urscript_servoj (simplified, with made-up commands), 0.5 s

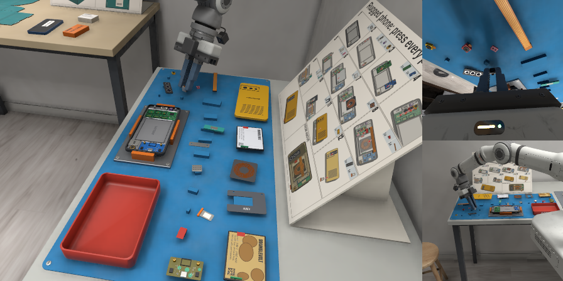R joints -36 76 44 -1 87 -6, 578 376 26, -35 -27 -90, 67 -74 -3, 12. Torso joints 545. Camera 502 -311 407, 17 75 -64, 98 -18 5
servoj([-0.6332, 1.3219, 0.7610, -0.0155, 1.5179, -0.1069])
rq_move(226)
set_torso([0.545])

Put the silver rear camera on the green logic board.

servoj([-0.5330, 1.0186, 1.3628, 0.3155, 0.8029, -0.8780])
rq_move(232)
